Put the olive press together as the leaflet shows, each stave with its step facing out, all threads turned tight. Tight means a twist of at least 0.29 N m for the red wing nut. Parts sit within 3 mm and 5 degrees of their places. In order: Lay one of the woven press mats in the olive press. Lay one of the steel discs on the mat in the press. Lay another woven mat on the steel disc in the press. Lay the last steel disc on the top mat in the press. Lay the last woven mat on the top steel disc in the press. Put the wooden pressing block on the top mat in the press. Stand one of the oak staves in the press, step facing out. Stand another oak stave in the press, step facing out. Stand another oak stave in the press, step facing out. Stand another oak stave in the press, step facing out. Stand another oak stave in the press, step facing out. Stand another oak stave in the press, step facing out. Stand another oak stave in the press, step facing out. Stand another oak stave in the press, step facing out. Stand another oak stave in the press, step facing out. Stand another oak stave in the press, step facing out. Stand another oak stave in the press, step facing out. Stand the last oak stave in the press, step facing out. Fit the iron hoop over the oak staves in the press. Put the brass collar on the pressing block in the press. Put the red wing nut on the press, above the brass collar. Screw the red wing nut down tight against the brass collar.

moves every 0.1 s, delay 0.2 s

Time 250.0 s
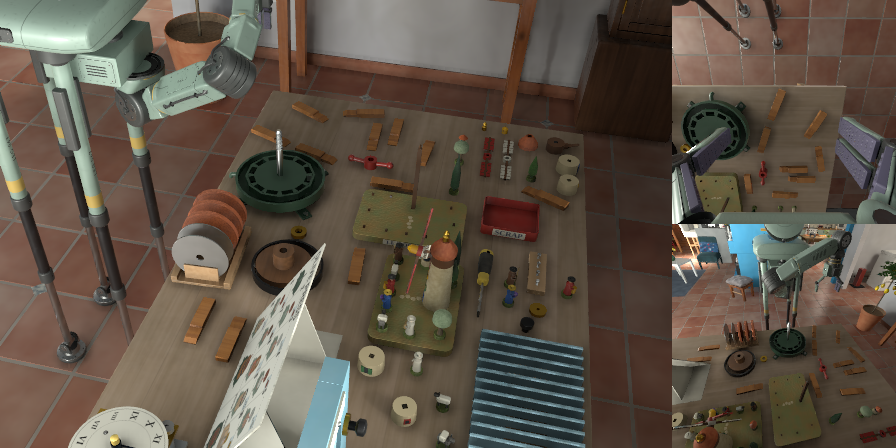C541 R448732708501600500523500597120e440711628

hold
R500497500
R500490500e500491500
R500482500e500482500
R499479500e500478500
R500482500e500480499
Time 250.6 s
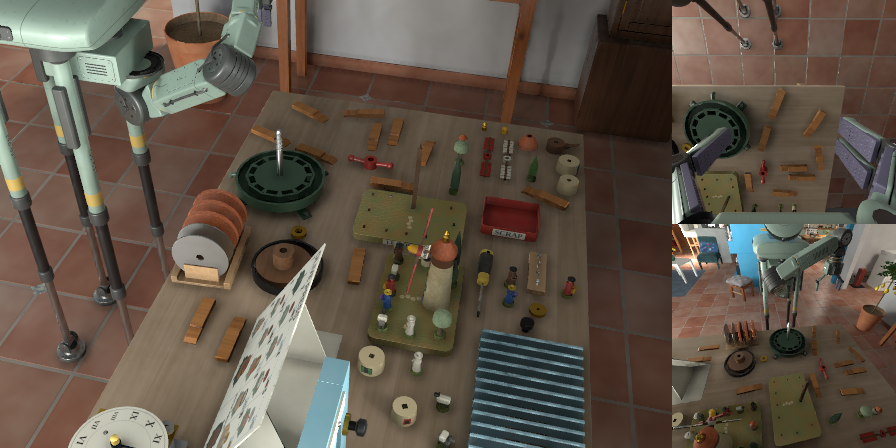C541 R448728708501600500523500597120e440707628

R500488500e500486499
R500495500
hold
hold
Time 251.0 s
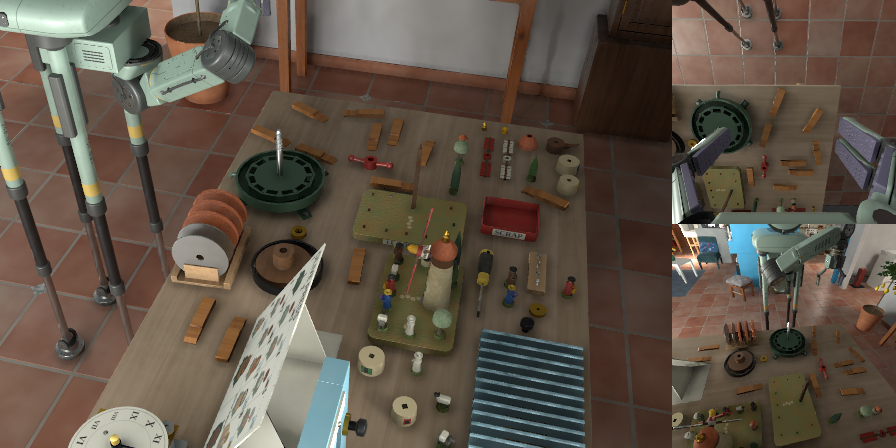C541 R448722708501600500523500597120e440702628

hold
hold
B499502498
B496507493
B493512486
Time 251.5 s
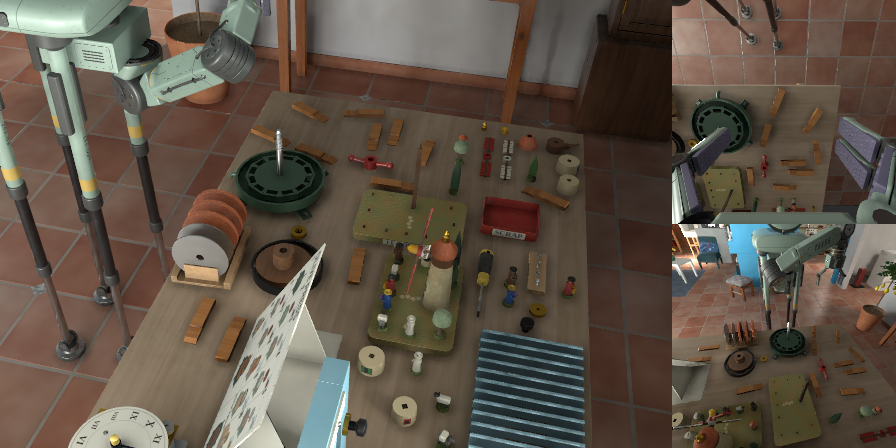C541 R448722708501600500523500597120e440701628

B490518480
R500500500 B487523475
B485528470
B483532466
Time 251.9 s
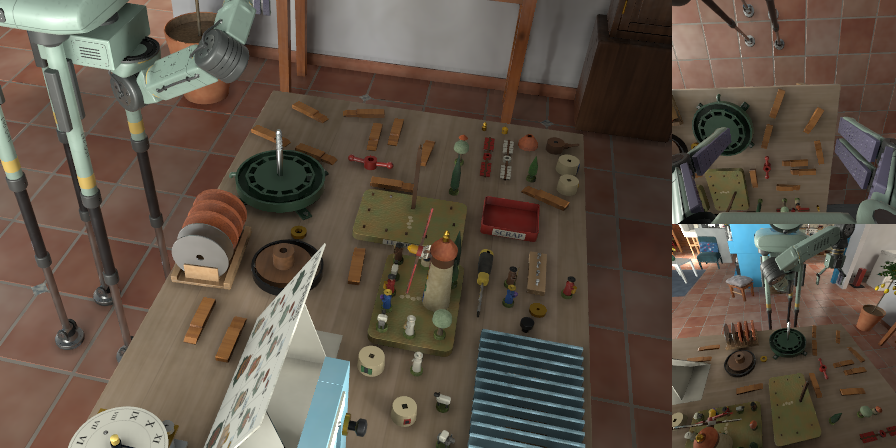C541 R447722709501600500529500596120e434701629

B481536461
B480538459
B479541457
B478542455
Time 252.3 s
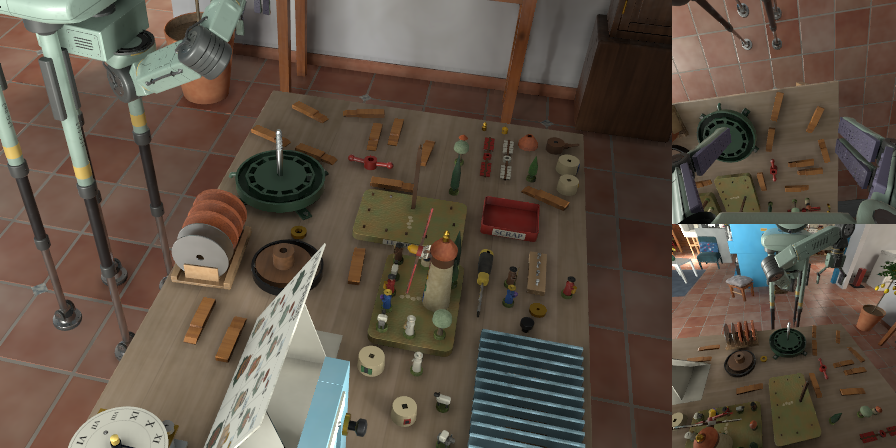C541 R446722711501600500538500592120e427702632

B478542454
B478543453
B478542455
B478541456
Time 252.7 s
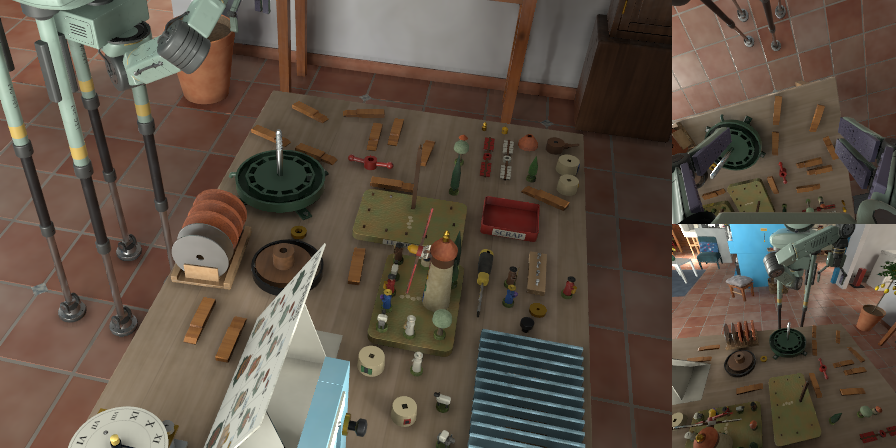C541 R444722714501600500551500586120e414702638

B480538460
B482535462
B483532465
B485527470
